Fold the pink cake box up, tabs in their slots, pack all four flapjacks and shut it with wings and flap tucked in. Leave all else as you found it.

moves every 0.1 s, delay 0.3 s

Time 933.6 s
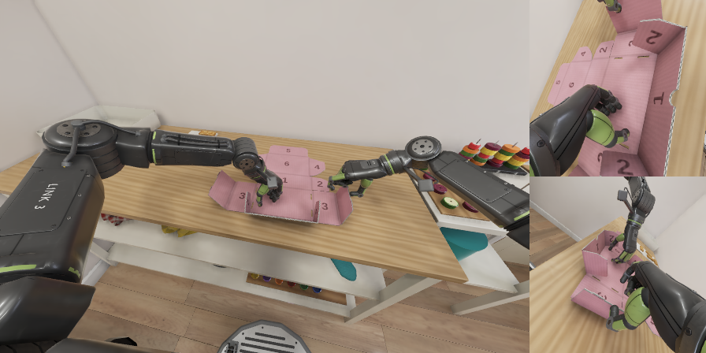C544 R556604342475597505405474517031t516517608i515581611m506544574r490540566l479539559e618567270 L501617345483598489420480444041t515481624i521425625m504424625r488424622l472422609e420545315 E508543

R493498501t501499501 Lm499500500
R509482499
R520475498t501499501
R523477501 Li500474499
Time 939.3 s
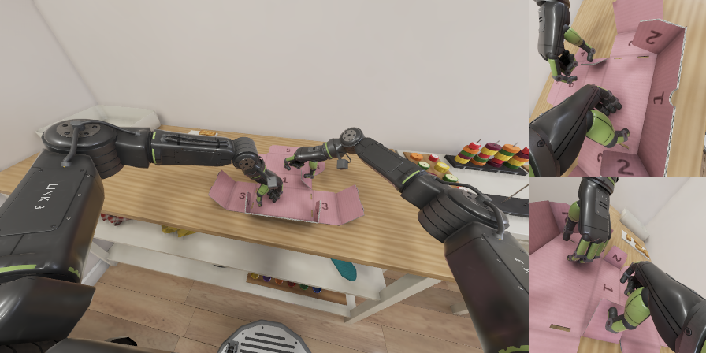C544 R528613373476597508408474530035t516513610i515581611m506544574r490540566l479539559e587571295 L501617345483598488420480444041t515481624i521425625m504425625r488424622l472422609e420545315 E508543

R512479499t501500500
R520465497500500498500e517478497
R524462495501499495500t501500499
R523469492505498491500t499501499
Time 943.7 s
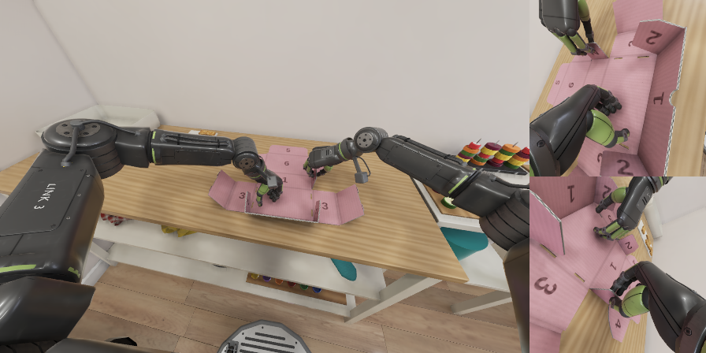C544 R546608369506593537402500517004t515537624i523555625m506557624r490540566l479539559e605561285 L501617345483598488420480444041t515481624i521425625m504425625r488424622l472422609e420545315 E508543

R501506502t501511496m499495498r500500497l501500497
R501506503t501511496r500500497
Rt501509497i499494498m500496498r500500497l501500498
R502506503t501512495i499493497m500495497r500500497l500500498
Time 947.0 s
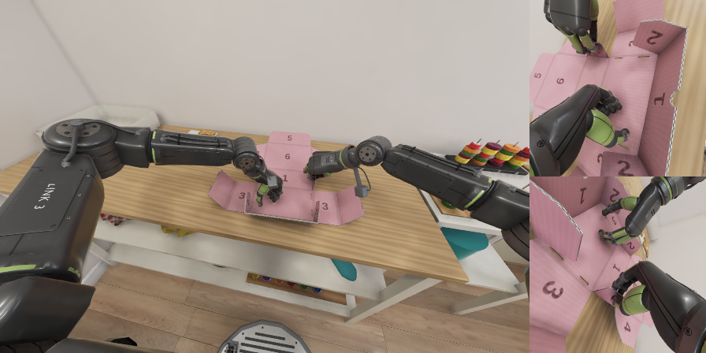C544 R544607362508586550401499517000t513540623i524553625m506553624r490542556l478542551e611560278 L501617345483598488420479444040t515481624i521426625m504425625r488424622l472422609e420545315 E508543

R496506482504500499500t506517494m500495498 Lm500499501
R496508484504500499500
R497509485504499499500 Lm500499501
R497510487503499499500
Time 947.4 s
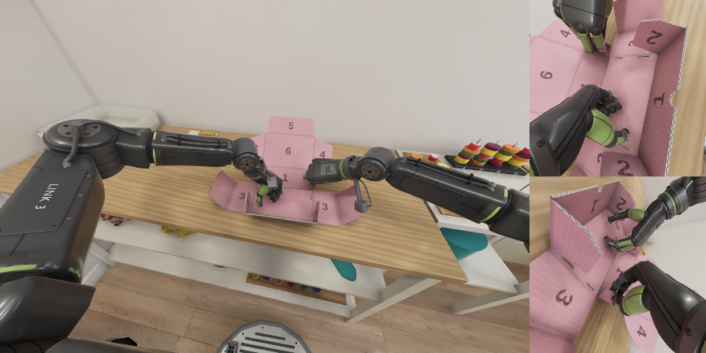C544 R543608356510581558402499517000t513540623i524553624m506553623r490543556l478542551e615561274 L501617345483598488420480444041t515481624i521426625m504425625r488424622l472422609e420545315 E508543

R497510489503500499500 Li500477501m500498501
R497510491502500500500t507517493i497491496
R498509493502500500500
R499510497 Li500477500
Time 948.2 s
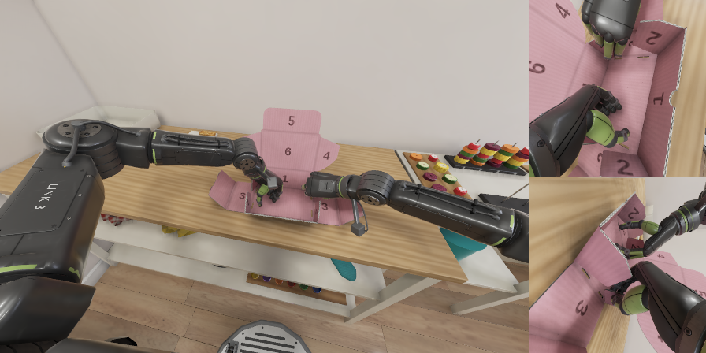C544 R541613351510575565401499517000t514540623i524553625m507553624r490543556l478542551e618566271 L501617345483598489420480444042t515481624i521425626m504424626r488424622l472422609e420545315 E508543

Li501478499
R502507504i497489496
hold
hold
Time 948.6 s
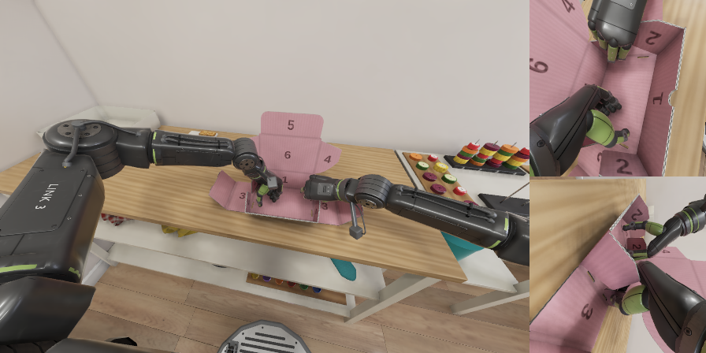C544 R541615350510576565401499517000t516541623i524554625m507553624r490543556l478542551e618567271 L501617345483598489420480444042t515481624i520425626m504424626r488424622l472422609e420545316 E508543

R503506504 L498502498t500504500i501475499m500497500r500496500l500496500
L498488496t500511500i501466496m500488499r500489500l500490500
L499470496i502470495
L500455494i500500499m500493500
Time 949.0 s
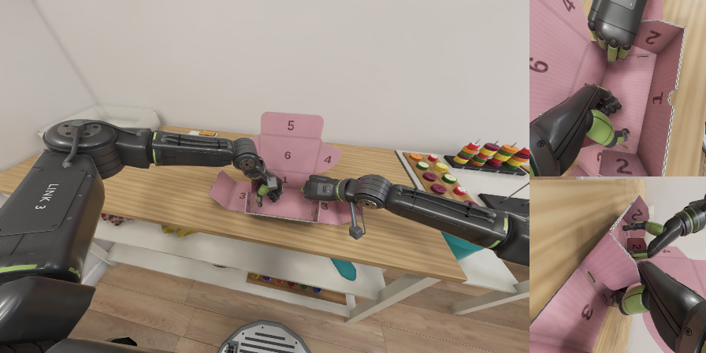C544 R541615350510576564401499517000t516541623i523554625m507553624r490543556l478542551e618567271 L501617345482598488420479444045t515482624i521419626m504424626r487424622l472421609e420545315 E508543

L500454486502505500500i499518503m500499500l500498500e494476493
L501461479503510498500i499520503e492480492
L503475476504513497500
L504488474505515496500i500505500
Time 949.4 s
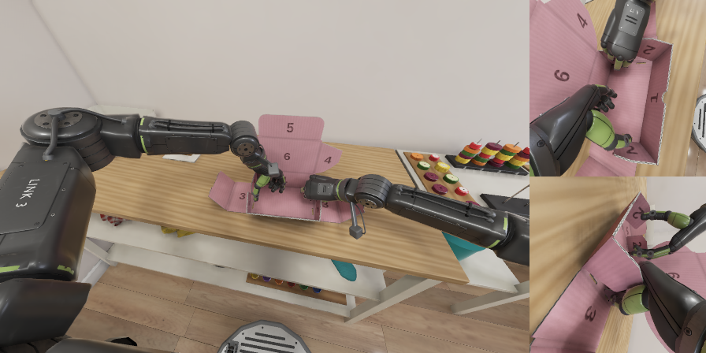C544 R541616350510576564401499517000t516541623i523554625m507553624r490543556l478542551e617567269 L500602340480597489419477446069t515492624i521402624m504413625r487414622l472412609e418537312 E508543

L504496474505516496500
L504498475505516496500
L504500475505516496500
L504500475505516496500
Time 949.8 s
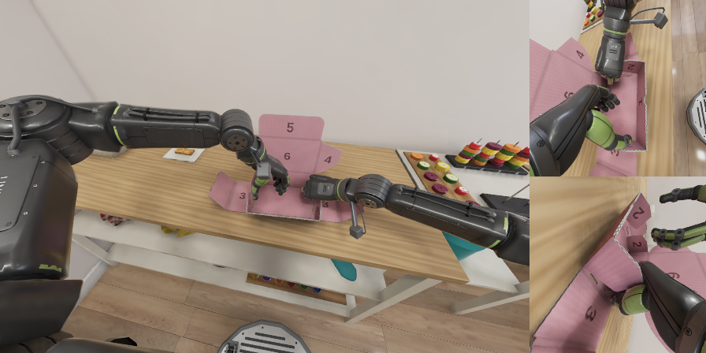C544 R541616350510576564401499517000t516541623i523554625m507553624r490543556l478542551e617567269 L502595330484599500408485463064t515492624i521414625m504414625r487414622l472411609e413534309 E508543

L504499475505516496500
L504499475505516496500
L504500475505516496500e496501498
L504501475505515496500
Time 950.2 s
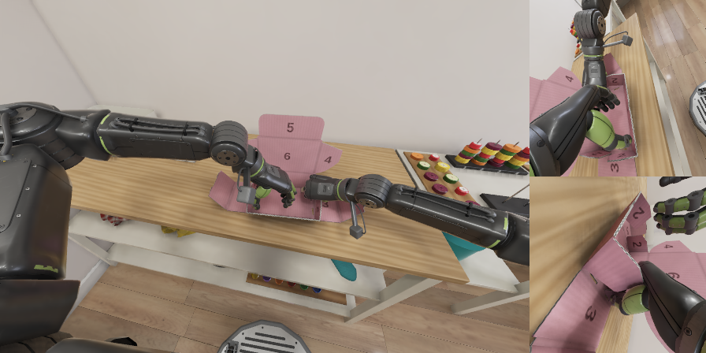C544 R541616350510576564401499517000t516541623i523554625m507553624r490543556l478542551e617567269 L504595320491599510401493486063t515492624i521414625m504414625r487414622l472411609e410537308 E508543

L503508476505515496500
L503517477504515497500
L502531484502509498500
Rt504515494 L501540492501503499500
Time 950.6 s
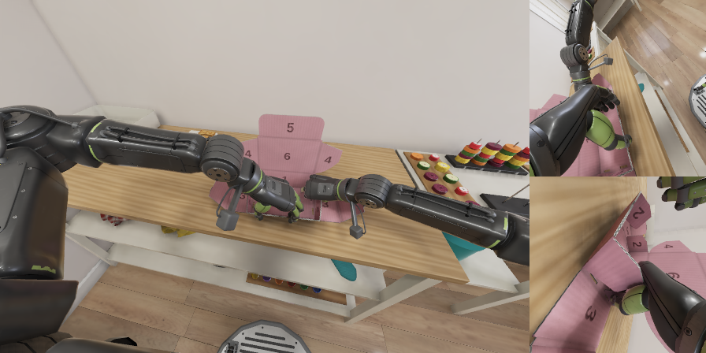C544 R541616350510576564401499517000t516541623i523554625m507553624r490543556l478542551e617567269 L507597309501598520401499511063t515492624i521414625m504414625r487414622l472411609e408538308 E508543

L499538496
L499528500
L502511512
L504496524
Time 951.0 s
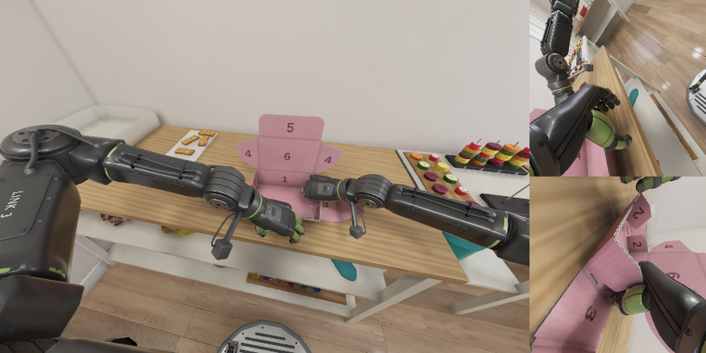C544 R541616350510576564401499517000t516541623i523554625m507553624r490543556l478542551e617567269 L507611306503598521401500517063t515492624i521414625m504414625r487414622l472411609e409548310 E508543

L504491526e503489501
Re500497501 L503493521
L503496519
L503497519
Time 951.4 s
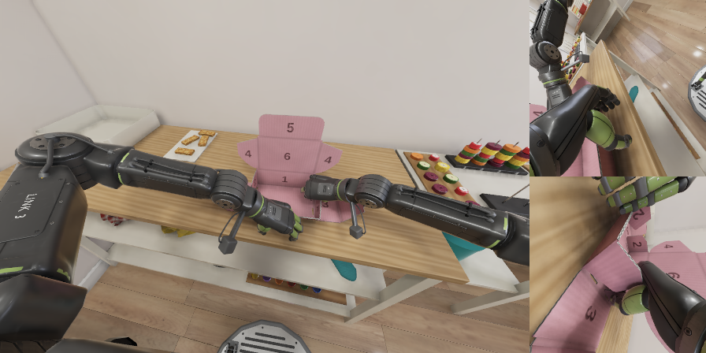C544 R541615350510576564401499517000t516541623i523554625m507553624r490543556l478542551e617566269 L509612314504598521401500517063t515492624i521414625m504414625r487414622l473411609e410547310 E508543

L501499511l500500499
L500499503
Ll499499499
hold
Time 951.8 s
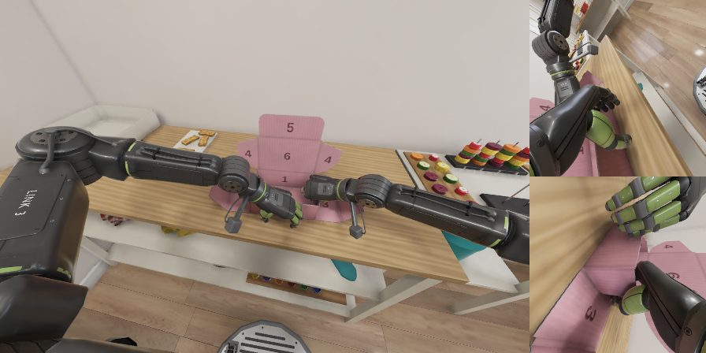C544 R541616350510576564401499517000t516541623i523554625m507553624r490543556l478542551e617566270 L510612321503598521401500517063t515492624i521414625m504414625r487414622l473412609e412547311 E508543

R500502499
R502505502502498499500 Ll498499500
R504509505505497498500
R503511504506498496500
R502513502505499493500 Ll500502501
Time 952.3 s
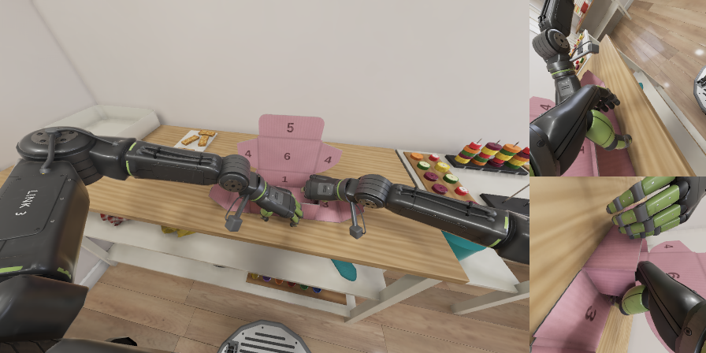C544 R541616351510576565401499516000t516541623i523554625m507553624r490543556l478542551e617566270 L510612321503598521401500517063t515492624i521414625m504414625r487414622l473411608e412547311 E508543

R501515500504500490500 Ll500501501
R501515500504500487500 Ll501501501
R501517500502500487500t502516493i498491496m499495497
R502517500500500489500
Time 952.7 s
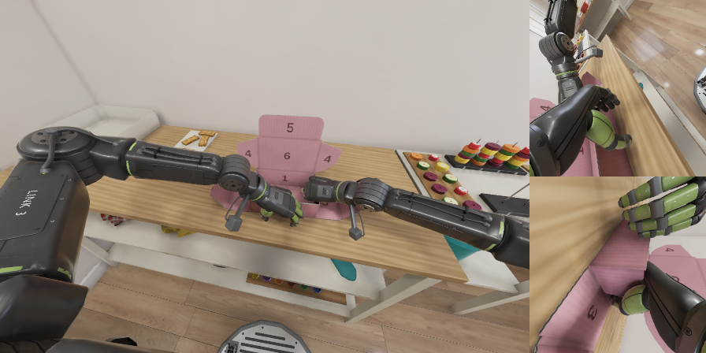C544 R541617353512568572401504513000t516540623i523553625m507553623r490543556l478542551e617569271 L510611322503598522401500517063t515492624i521414625m504414625r487414622l472411609e412547312 E508543

Ll500499500
R504516500 L500498500l500500499
L498491491500499500500
L494482484500497500500
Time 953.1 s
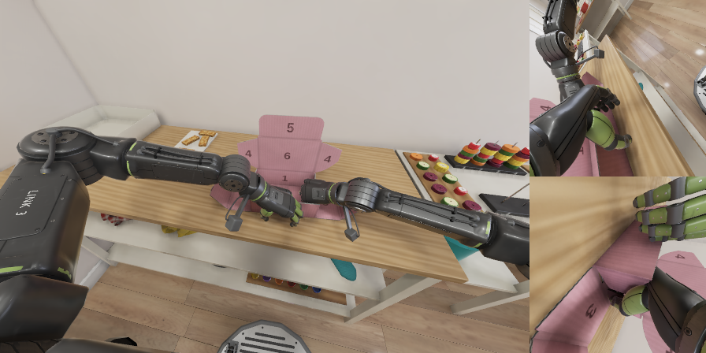C544 R541618353522565573403519513000t515538623i522553625m506550622r490543556l478542551e615568274 L510612322503598522401500517063t515492624i521414625m504414625r487414622l473411609e412547312 E508543

R504515500501500498500 L481474490l499498499
L468470503499499499500l499499499
L460473516498500497500
L459479525498500494500
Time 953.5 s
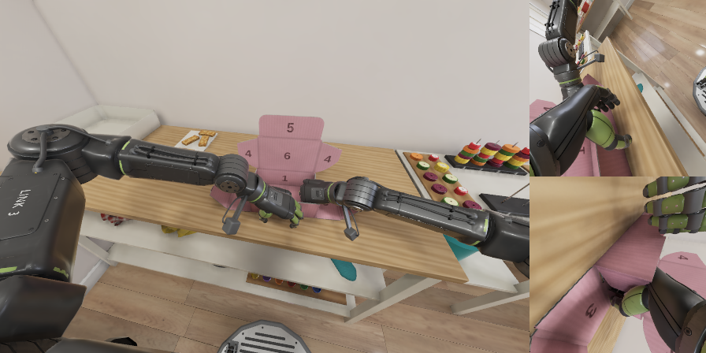C544 R541618353522565573403519513000t515538623i522553624m506550622r490543556l478542551e614568274 L508606317503598522401500514063t515492624i521414625m504414625r487414622l474415610e407544309 E508543

L462487533497500492500l500498499
L464492538496500490500l500498499
L466495541496501489500l500498499
L466496542496501489500l499497499e489515489
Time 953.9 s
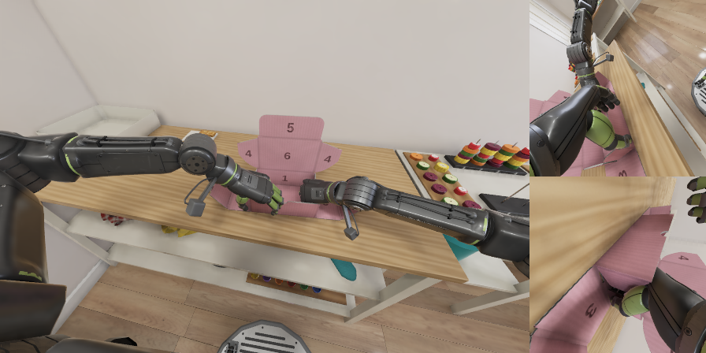C544 R541618353523565573403520513000t515538623i522553624m506550622r490543556l478542551e615568274 L491596325510598520401507514063t515492624i521414625m504414625r487414622l474417611e391546298 E508543

L466496542496501488500e494512495
L467497541496501488500
L467502540496500489500
L468506537497500490500l499496499
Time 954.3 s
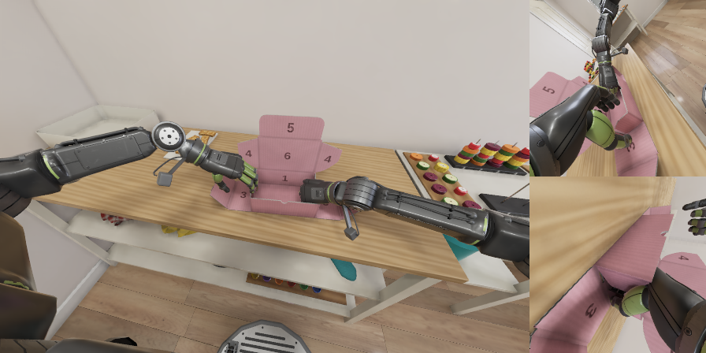C544 R541618353523565573403520513000t515538623i522553624m506550622r490543556l478542551e615568274 L477594341526596514404524514063t515492624i521414625m504414625r487414622l474419611e386554292 E508543

L474514527498500492500
L483519517498500495500
L492514508499500498500
hold
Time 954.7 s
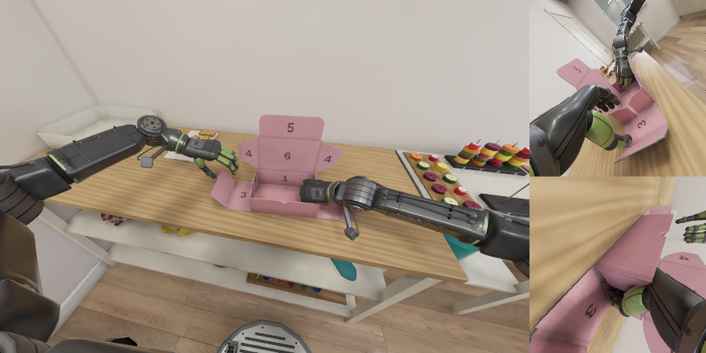C544 R541618353523565573403520513000t515538623i522552624m506550622r490543556l478542551e615568274 L463594357542590508410541513063t515492624i521414625m504414625r487414622l474418611e388560294 E508543

L501500501
hold
hold
hold
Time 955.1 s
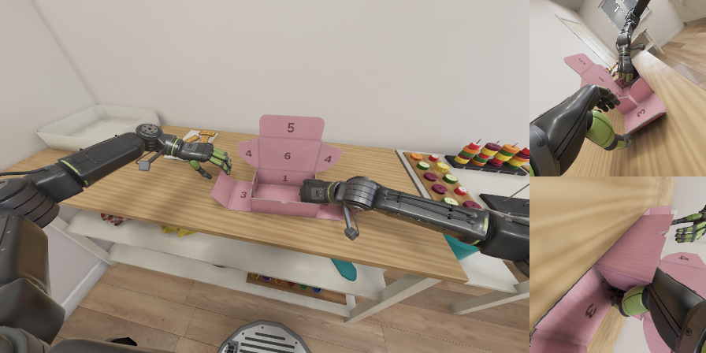C544 R541618353523565573403520513000t515538623i522552624m506550622r490543556l478542551e615568274 L460599360545589507411544513063t515492624i521414625m504414625r487414622l474418611e389562295 E508543

hold
L502500501
L503501502
hold
L502500501
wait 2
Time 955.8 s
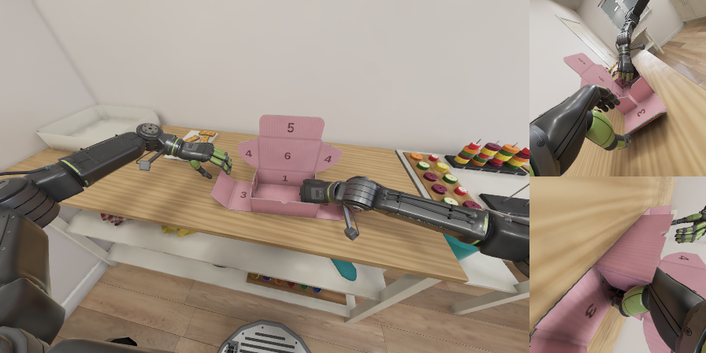C544 R541618353523565573403520513000t515538623i522552624m506550622r490543556l478542551e615568274 L460599360545589507411544513063t515492624i521414625m504414625r487414622l474418611e389562296 E508543

L505515502500499499500e503513501
L511530502e506524501
L522533500499499498500e509522504
L530526498
L528519498500500499500
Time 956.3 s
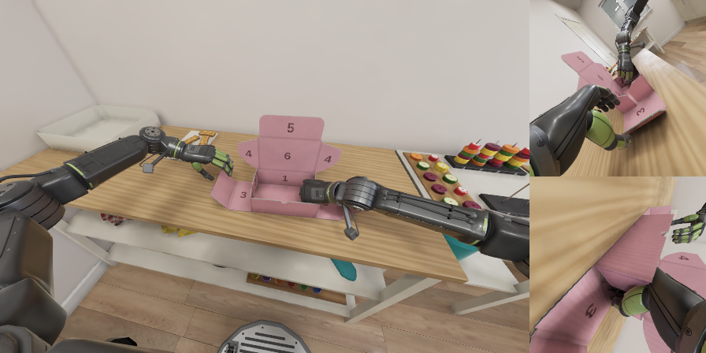C544 R541618353523565573403520513000t515538623i522552624m506550622r490543556l478542551e615568274 L463607361546589507411545512063t515492624i521414625m504414625r487414622l474418611e391567296 E508543

L521514498
L516507498
L513501499
L510496499500500499500
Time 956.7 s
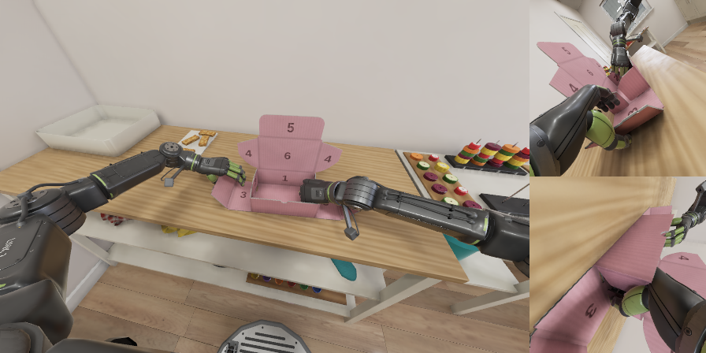C544 R541618353523565573403520513000t515538623i522552624m506550622r490543556l478542551e615568274 L473614360547588507412546511063t515492624i521414625m504414625r487414622l474418611e395573298 E508543

L508490500499500497500
L508483500499500497500
L510477499500500497500t501493501
L514475499500500497500t501492501
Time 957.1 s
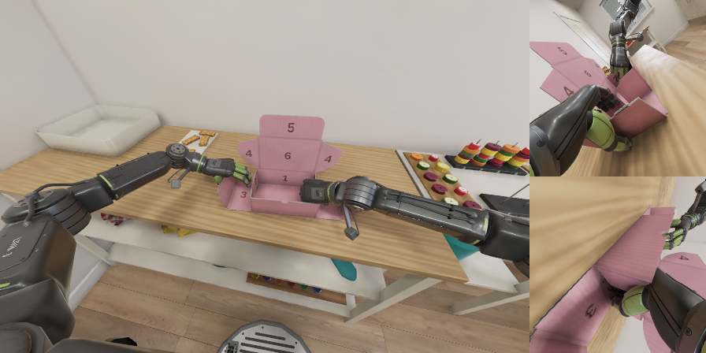C544 R541618353523565573403520513000t515538623i522552624m506550622r490543556l478542551e615568274 L476613359548587507413548511069t514497624i521414625m504414625r487414622l474418611e395573298 E508543

L517476499500500497500t501490501
L520477498499501497500t501488501e504493505
L518481498t501494501i500502501r500504500l498497498e504492505
L497490500t501489500i500506500m500502500r500502500l498496498e498495500
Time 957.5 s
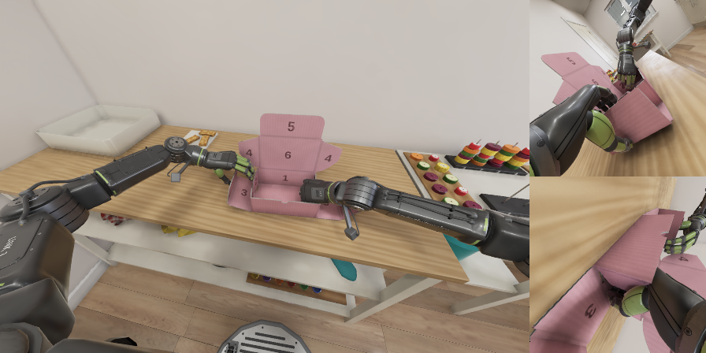C544 R542618353523565573403520513000t514538623i522552624m506550621r490543556l478542551e615568274 L480603359551585507414551511071t515500624i521414625m504414625r487414622l474418611e396571299 E508543

L473498503500500501500t501490500i500506500m500503500r500504500l499499498e489497491
L455497506500500502500t501491500i500505500m500503500r500505500l499501498e485495487
L450494507501500504500t500494500i500505500m500505500r500508500l499505498e486492488
L450496507501500505500t500494500i500506500m500506500r500504500l499501499e489490492
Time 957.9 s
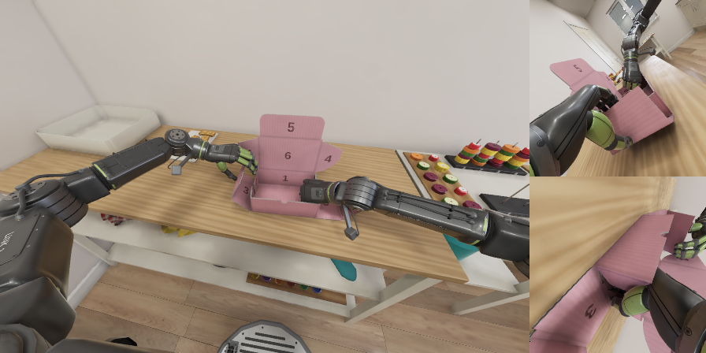C544 R541618353522565572403520512000t515538623i522552624m506550622r490543556l478542551e614568274 L478598359552585507415551511059t515491624i521419625m504415625r488416622l473417611e394568299 E508543

L454500506500500506500t500493500i500506500m500506500r500501500
L466510504500500505500t500494499i500502500m500501500l500499500
L481516503t500501500i500497500m500501500
L493513501
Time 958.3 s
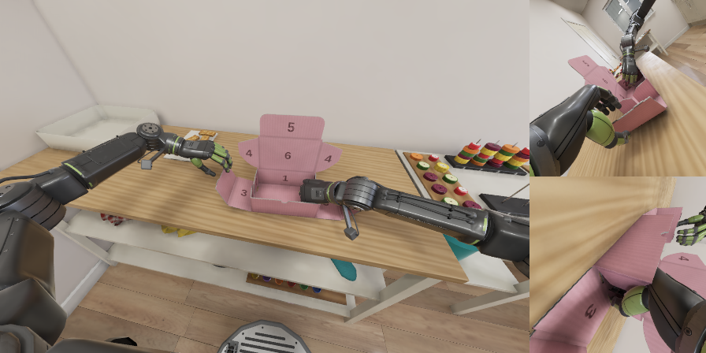C544 R541618353523565572403520513000t515538623i522552624m506550622r490543556l478542551e615568274 L456597361546588508412545511044t515483624i521425625m504422625r488422622l472420609e389564295 E508543

L499505501
hold
hold
L516506499499500497500
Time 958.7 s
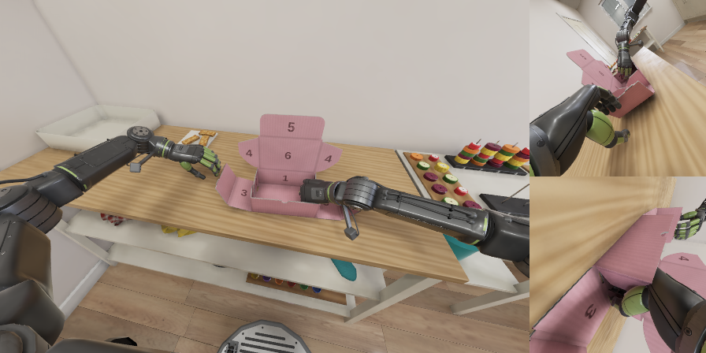C544 R541618353523565572403520513000t515538623i522552624m506550622r490543556l478542551e615568274 L451602362545589508411544511046t515483624i521423625m504423625r488422622l472420609e389566294 E508543

L531513497499500494500
L538513496499500492500m500499500e509522503
L536509497499500491500e511527502
L531515497499500490500e513531501
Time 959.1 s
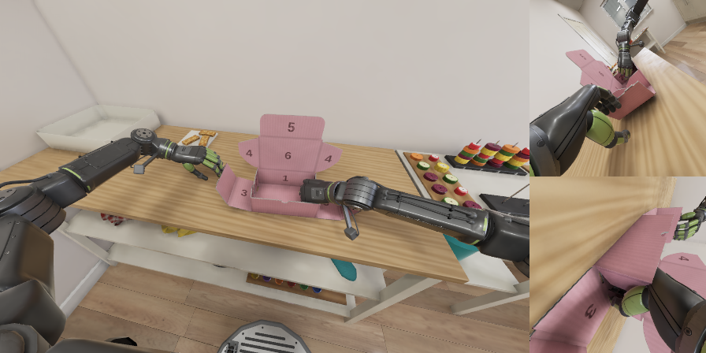C544 R541618353523565572403520513000t515538623i522552624m506550622r490543556l478542551e615568274 L457605361548587507413547511046t515484624i521423625m504423625r488422622l472420609e390569295 E508543

L525520498499500490500t500502500i500498500m500499500r500499500l500499500e515534499
L521518498499500493500
L518511498499500496500t500502500i500497500m500498500r500498500l500498500
L514501499500500497500i500497500
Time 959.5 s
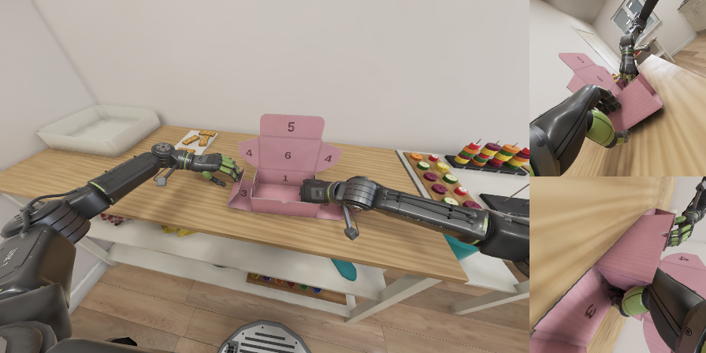C544 R541618353523565572403520513000t515538623i522552624m506550621r490543556l478542551e615568274 L470611360561579505421560511047t515484624i521423625m504422625r488422622l472419609e395581295 E508543

L511493499500499496500
L509486499502497495500i500498501e498507494
L508483499505495495500e495508491
L509483500506494495500
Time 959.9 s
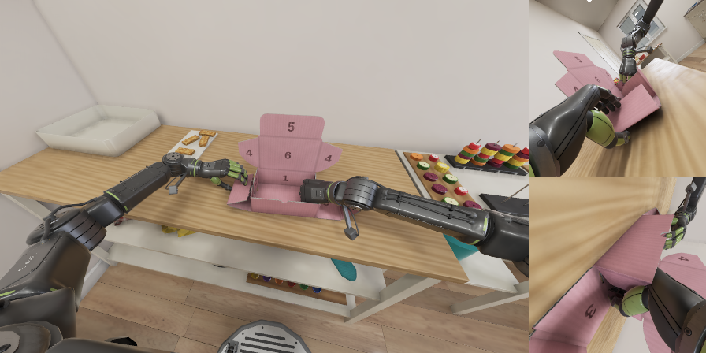C544 R541618353523565572403520513000t515538623i522552624m506550621r490543556l478542551e615568274 L476612359566575505425565510051t515486624i521420625m504420625r487420622l472418609e398585295 E508543

L512483500506494495500i501501500
L515485500507493496500t500495499i500501499m500501500r500504500l500504500e498509492
L518487499507493499500t500488499i500505499m500502500e499508493
L521489499507494501500t500481497i499508499m500504499e499502498
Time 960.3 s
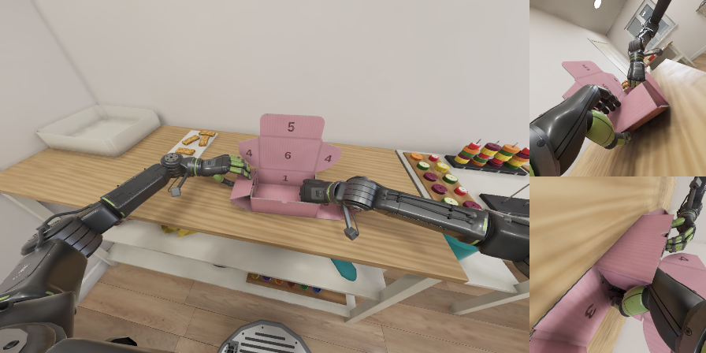C544 R541618353523565573403520513000t515538623i522552624m506550622r490543556l478542551e615568274 L480605359570569516429570509054t516488625i521418626m504420625r487420622l472418609e396588291 E508543

L522491500507494503500e499497501
L522495500507494506500t500493499i500503500m500501500r500499500l500499500
L521498499508494508500t499506501i500497500m500498501r500497500l500497500
L516502499507495508500t499513502i501494501m500496501r500495500l500496500
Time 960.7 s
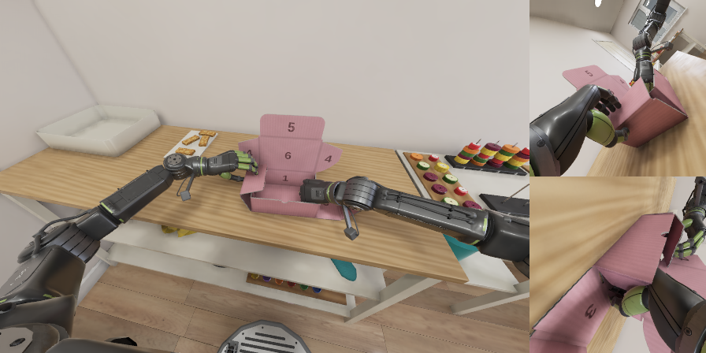C544 R541618353523565573403520513000t515538623i522552624m506550622r490543556l478542551e615568274 L488600359568567530428568510036t516475623i520425625m504423624r488424622l473421609e395590290 E508543

L512505499506497508500t499512501i500493500m500496500l500496500
L510507501505498509500t501508500m500497500
L508507501505498509500t501505500i500496500m500498500r500498500l500498500
L506508501505497509500
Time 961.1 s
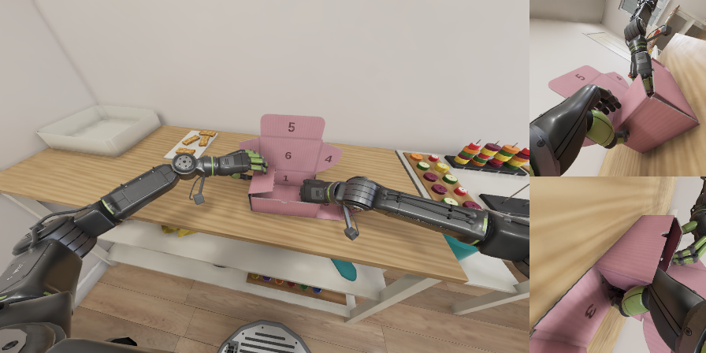C544 R541618353523565572403520513000t515538623i522552624m506550621r490543556l478542551e615568274 L494600359557571542420558511051t514486624i521420625m504420625r487419622l473417609e395586292 E508543

L505508501504498508500t501500500
L503505502502499505500i501500500
Lt501494500i500502500m500501500r500505500l500505500
Lt500491500i500504500m500502500
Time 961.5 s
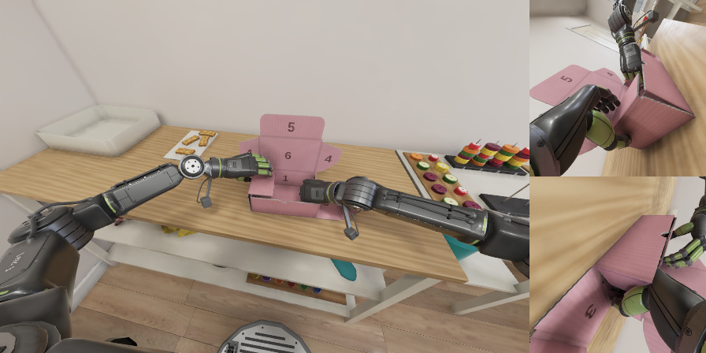C544 R541618353523565572403520513000t515538623i522552624m506550621r490543556l478542551e614568274 L496604360546574549412547512060t515492624i521416625m504418625r487418622l473415609e394581294 E508543

Li500505500
Lt500492500m500502500r500502500l500502500
Lt501492500i500504500r500502500l500502500
Lm500502500
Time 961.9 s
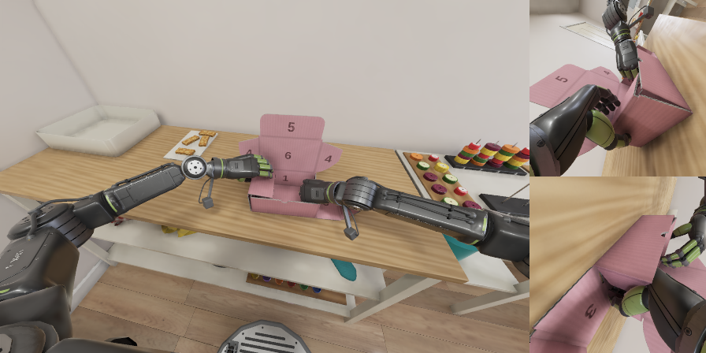C544 R541618353523565572403520513000t515538623i522552624m506550621r490543556l478542551e615568274 L496604360544574550412545511055t515489624i521418625m504420625r487422622l473420609e395580295 E508543

Rt502521492i499491497m500497499 L503500500501500501500m500501500
Rt503525489i499489495m499495497 L504503501503500505500t500492499
Rt503526488m499494497 L505506502505500511500e503484510
Ri498489495 L505507503505499513500t500491500i500505500m500503500r500503500l500503500
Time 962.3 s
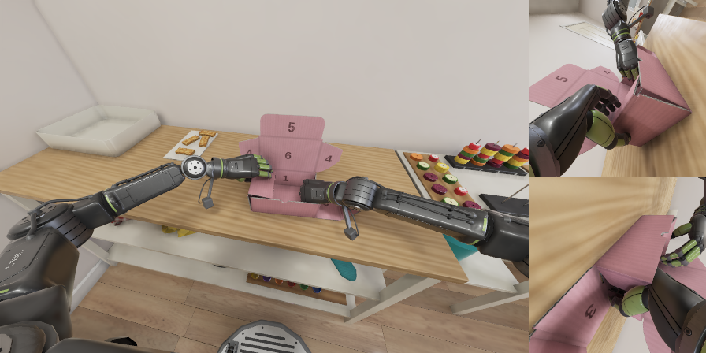C544 R541618353523565572403520513000t515538623i522552624m506550622r490543556l478542551e615568274 L496604360544574550411545511052t515488625i521420625m504422625r487424622l473422609e394580295 E508543

Rm500495498 L503507503506498512500t501494500i500506500
L502508502506499512500t501493500i500506500m500503500r500503500l500503500
L501508501506499513500t501491499i500506499m500504500r500503500l500503500
L500507502505499513500t501490498i500505499m500504499r500504500l500504500
